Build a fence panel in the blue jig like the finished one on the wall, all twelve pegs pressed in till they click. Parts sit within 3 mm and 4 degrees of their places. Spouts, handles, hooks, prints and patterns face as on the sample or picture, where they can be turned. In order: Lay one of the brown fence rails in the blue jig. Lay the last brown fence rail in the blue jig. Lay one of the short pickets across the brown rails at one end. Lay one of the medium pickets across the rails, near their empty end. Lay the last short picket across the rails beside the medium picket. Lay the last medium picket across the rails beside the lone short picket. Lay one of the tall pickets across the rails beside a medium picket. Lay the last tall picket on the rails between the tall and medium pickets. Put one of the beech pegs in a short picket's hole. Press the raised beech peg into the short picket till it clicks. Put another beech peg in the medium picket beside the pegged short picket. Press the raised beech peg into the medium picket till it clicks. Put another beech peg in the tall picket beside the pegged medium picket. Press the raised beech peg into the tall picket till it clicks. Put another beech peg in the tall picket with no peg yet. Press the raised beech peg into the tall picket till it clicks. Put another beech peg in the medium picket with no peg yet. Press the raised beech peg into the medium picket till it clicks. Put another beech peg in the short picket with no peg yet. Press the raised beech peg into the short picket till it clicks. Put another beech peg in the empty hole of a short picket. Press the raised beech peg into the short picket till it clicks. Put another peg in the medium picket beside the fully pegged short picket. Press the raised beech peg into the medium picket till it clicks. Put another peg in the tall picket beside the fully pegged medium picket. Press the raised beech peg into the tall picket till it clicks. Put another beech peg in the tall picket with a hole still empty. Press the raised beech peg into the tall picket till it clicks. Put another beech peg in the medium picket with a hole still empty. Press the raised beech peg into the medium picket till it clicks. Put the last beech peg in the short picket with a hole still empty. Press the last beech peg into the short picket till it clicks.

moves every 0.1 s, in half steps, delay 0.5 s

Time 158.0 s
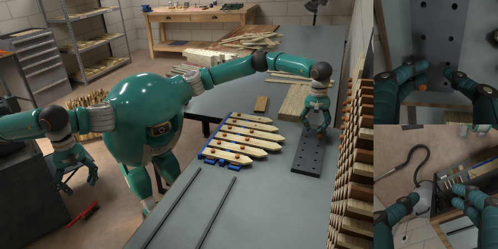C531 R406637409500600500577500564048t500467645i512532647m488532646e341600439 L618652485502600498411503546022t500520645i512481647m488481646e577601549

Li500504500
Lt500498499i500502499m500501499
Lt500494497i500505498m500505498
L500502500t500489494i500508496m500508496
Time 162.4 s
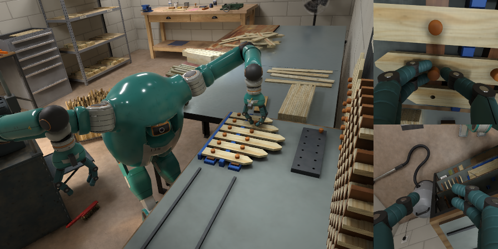C531 R406637409500600500577500564048t500467645i512532647m488532646e341600439 L564657516506600501412505547014t500516645i512486646m488483646e567599590

L525474488504500516500
L527490487505500513500
L522506489504500511500
L511520496
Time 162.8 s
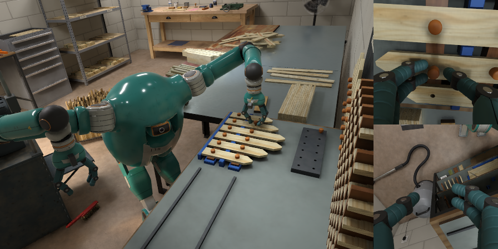C531 R406637409500600500577500564048t500467645i512532647m488532646e340600439 L564656516505600501412504547022t500520645i512480646m488481646e567598590

L504530499
L500536500
L500544500
L500536500t500501501
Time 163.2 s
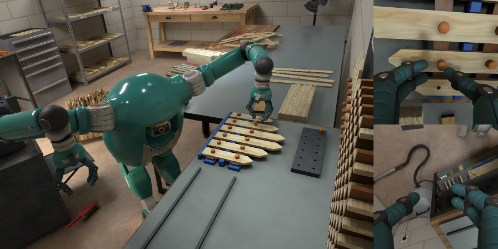C531 R406637409500600500577500564048t500467645i512532647m488532646e340600439 L568650514495600504412494547023t500520645i512480646m488481646e569598586

Lt500502503
hold
Lt500504504
Lt500505504
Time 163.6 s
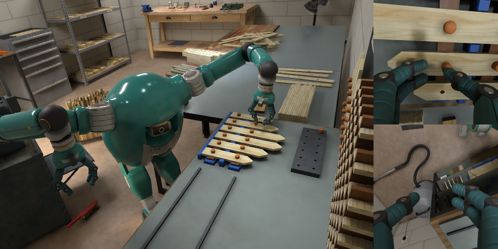C531 R405637409500600500577500564048t500467645i512532647m488532646e340600439 L569655514492600505412491547022t500520644i512480646m488481646e570599585

L504516499t500506505
L506502498
L519486495t500506504
L539474489499498496500t500505503
